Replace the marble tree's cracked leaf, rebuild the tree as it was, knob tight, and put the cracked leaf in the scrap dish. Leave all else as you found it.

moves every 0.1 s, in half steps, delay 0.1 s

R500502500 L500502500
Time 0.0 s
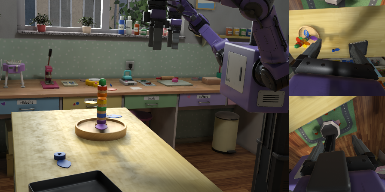C513 R535543669500600500486500599094e574516739 L512534570500600500514500401094e588492536

B500500496
B500500487
B500500473
R501502503 B500500458
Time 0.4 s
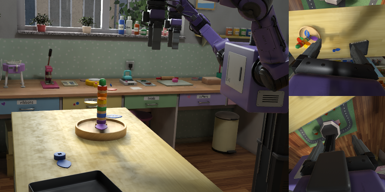C513 R537543672500600500489500599094e578516740 L510535573500600500511500401094e585492537

L500502504 B500500445
R502502505 L501502507 B500500435
B500500428
L501502503 B500500422
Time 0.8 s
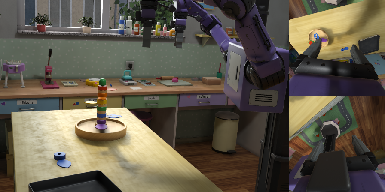C513 R546543688500600500507500600094e599516748 L503535596500600500493500400094e570492547

R502502501 B499500419
B499500418
B500500421
B500500426
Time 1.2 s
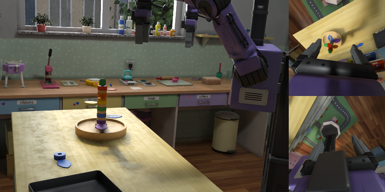C513 R563543706500600500529500596094e628516752 L500534625500600500471500404094e555492562

B500500434
B500500443
R500502496 B500500455
B500500468
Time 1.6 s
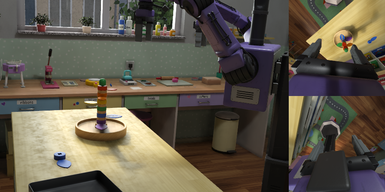C513 R578543716500600500544500590094e649516751 L502535647500600500456500410094e545492576

L500502496 B500500483
R497502496
L496502494
hold
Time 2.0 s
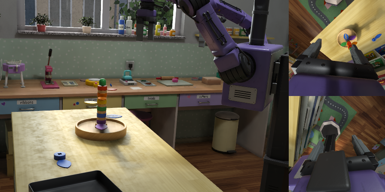C513 R581543717500600500547500588094e653516750 L503534651500600500453500412094e544492578

hold
L502502501
hold
hold
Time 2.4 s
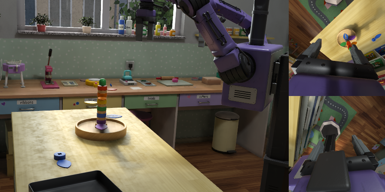C513 R580543717500600500547500588094e653516750 L503534651500600500453500412094e544492578

hold
hold
R488512492500496504460 L491510496500504500460
R473524482498492508460 L481520493500510500460
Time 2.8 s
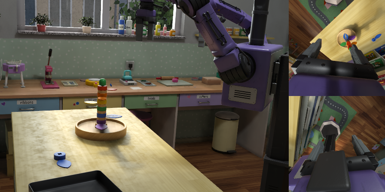C513 R580543717499600500547500588079e653516750 L503535650500600500453500412085e544492578

R443546465497484514460 L461538485500522500467
R417564450497476521466 L444554479500532500500
R399578439498470526500 L427566471500540500500
R390584433497468530500e428528511 L419574469500544500500
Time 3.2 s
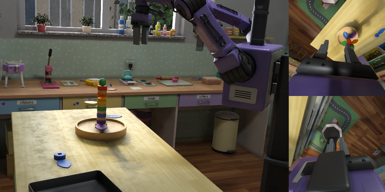C513 R569551711490599498536505593020e645518752 L495542648500600500440500420052e539496576

R389586432496466531500e423534511 L418576468500546500500
R390586430495466533500e420538508 L418576468500546500500
R390586430495466533500e420538503 L419576469500546500500
R389586427495466533500e417540497 L419576469502546501500
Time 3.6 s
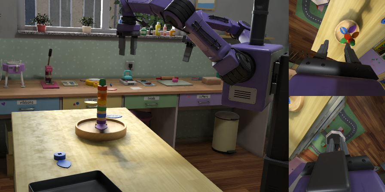C513 R551565700474596493517512598020e632523753 L481554643501600500421500438052e530505575

R389586427495466533500e418546495 L418578467501546503500
R389586427497466534500e418552491 L418576468501546503500
R390584428497466534500e419558487 L419574469499544502500
R392584429495466533500e421566483 L426568473500542500500
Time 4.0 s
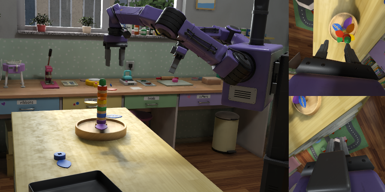C513 R533579688460590485496514599020e618531751 L468566637500600500408500461052e524515575

R392584429495466533500 L442556478500534500500
R390584428495466533500 L459540484500528500500
R391584426497466534500 L476524490499534502500
R393584427498466532500e430580461 L491510496501548503500
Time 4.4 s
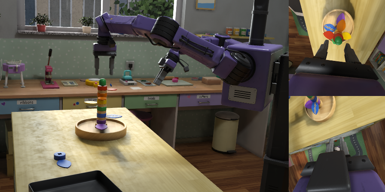C513 R515592677449582474475514596020e605541747 L460573634501600500402501479052e520521577

R395584428496466531500e432586453 L498504499501576503500e493518492
R395584428496466531500e437590447 L500500500502600501500
R393584427495466533500 L500502500500618500500
R393584427497468534500 L500502500500626500500
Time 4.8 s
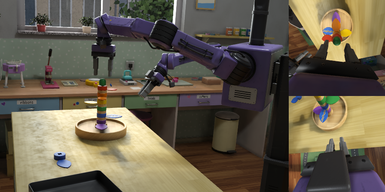C513 R498605665442572462455510588020e594555739 L459574634500600501404500528052e519524575

R399584430497468534500 L501502498499628502500e490524493
R408582433496470531500 L503502499500628500500
R429570445496474527500 L503502499500628500500
R449554459497482521500 L500502500500628500500
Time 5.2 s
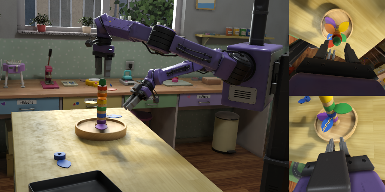C513 R482618654439561450438503579020e586568725 L459574634500600500447500585052e518528574

R472534480498490513500 L500502500500628500500e495524497
R487516491 L500502500499626502500
R496506498501498503500 L502502501499608502500
L502502501500586500500
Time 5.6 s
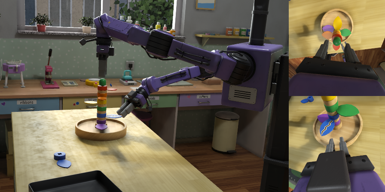C513 R479622651438557446435500576020e584573721 L459574634500600500514500599052e517532574

L502502501500552500500
L500502500
hold
L500502500500502500500
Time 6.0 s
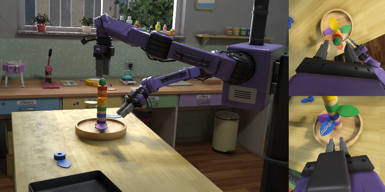C513 R479622651438557446435500576020e584573720 L459574634500600500536500593052e516533574

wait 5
R500504500
hold
hold
hold
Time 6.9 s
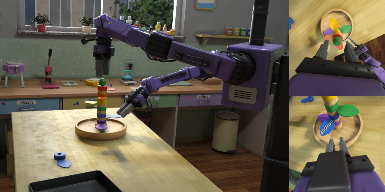C513 R479622651438557446435500576020e584573720 L459574634500600500536500593052e516533574

R499518502e504514496 L502524501
R499532502 L502544501e496524489
R500542500 L502560501
R498538499 L500558500
R498526499 L500540500
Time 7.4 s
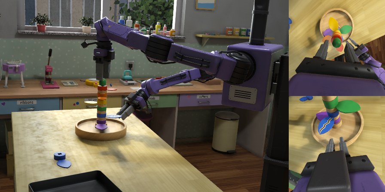C513 R479627651438558446435500576020e585577719 L459580634500600500536500593052e516537573

hold
hold
L497506501
L496506500
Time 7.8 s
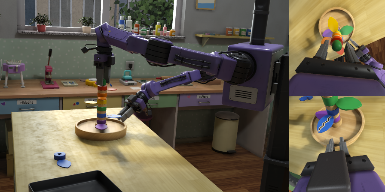C513 R479627651438556446435500576020e585577718 L460583634500600500536500593052e515538572

L496504500500500500460
L498504499500500500460
L497504501500500500460
hold
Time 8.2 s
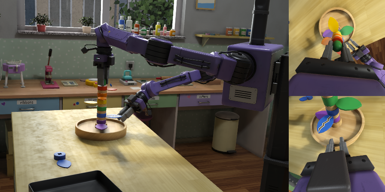C513 R479627651437556446435500576020e585577718 L460583634500600500536500593029e515538572

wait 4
L497502501500478500500
L497502501500452500500
L499502502500416500500
L497502501500386500500e503482504
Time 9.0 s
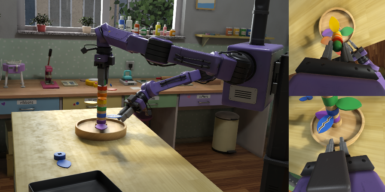C513 R479627651437556446435500576020e585577718 L460583634500600500517500598029e516536572

L497502501501368498500
L497502501501362498500
L498502499500360500500
L498502499500360500500e507472504
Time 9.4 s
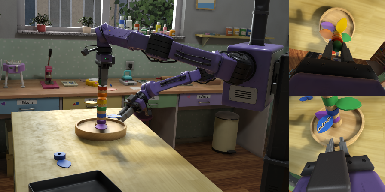C513 R479627651437556446435500576020e585577718 L460583634500600500445500584029e517533573

L498502499500360500500
L498502499500362500500
L499502497500362500500e509474504
L501504498500362500500
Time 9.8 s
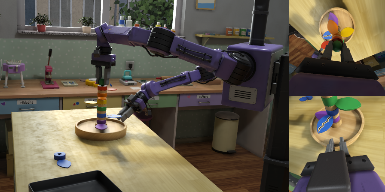C513 R478627651437556446435500576020e585577718 L459583635500600500402500521029e518528574

L501504498500360500500
L501504498500360500500e510472507
L501504498500362500500
L502504501500362500500
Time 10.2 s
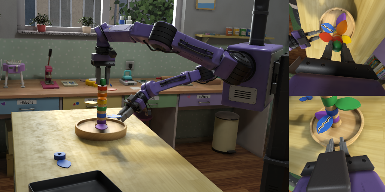C513 R478627651437556446435500576020e585577718 L459583634500600500416500445029e519524576

L502504501500362500500e513472511
L502504501500360500500
L502504501500362500500
L504504502500362500500e514470518
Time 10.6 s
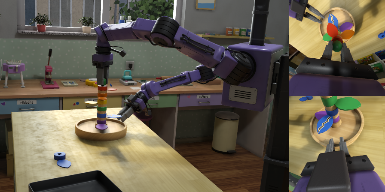C513 R478627651437556446435500576020e585577718 L459583634500600500480500402029e521520578

L503504504500362500500
L503504504500362500500e513476520
L503504504501362498500
L503504504501364498500
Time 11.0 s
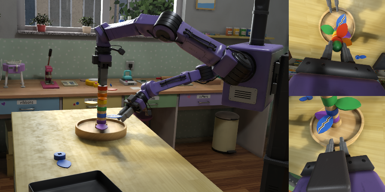C513 R478627650438556446435500576020e585577718 L459583634499600500554501416029e523515581

L502504505499382497500
L502504505499408497500
L502504505501444498500e505492512
L501504507501476498510
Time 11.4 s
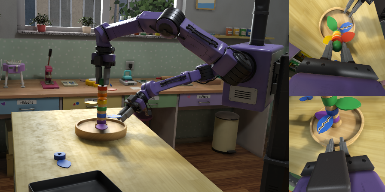C513 R479627651438556446435500576020e585577718 L459583633499600500591501459029e526512585

L501504507501512498500
L501504503498546499500
L498504499500584500500e489512481
L498504499500614500500
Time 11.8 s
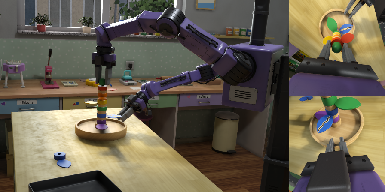C513 R479627651437556446435500576020e585577718 L460583634500600500583500444039e525513584

L496506498500632500500e483526471
L497506501500638500500
L497506501500640500500
L497504501500640500500e486526480
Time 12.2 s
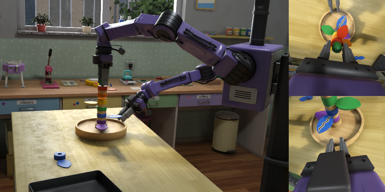C513 R479627651437556446435500576020e585577718 L460583634500600500522501403039e522517580

L497504501500642500500
L497504501500642500500
L497504501500642500500e487528485
L497504501500640500500
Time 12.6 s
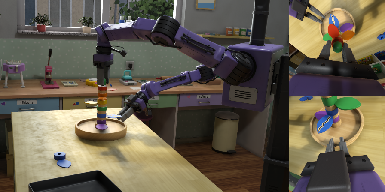C513 R479627651437556446435500576020e585577718 L460583634500600501445501416039e520521577

L497504501499640502500
L496504500499640502500e488528488
L497506501499642502500
L497504501500642500500
